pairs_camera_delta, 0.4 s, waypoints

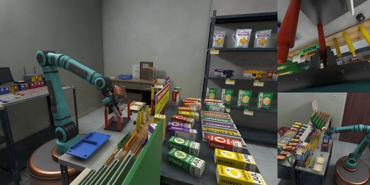R -119 136 922, 47 87 -14, 58 -18 79, 17. Base. Camera 458, 1 -97 -24

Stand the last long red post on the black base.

position x=+0 y=+12 z=+3 rotation rx=+0.4 ry=+0.1 rz=+0.1 grip=-17 | base forward=+0 left=+0 turn_left=+0.0
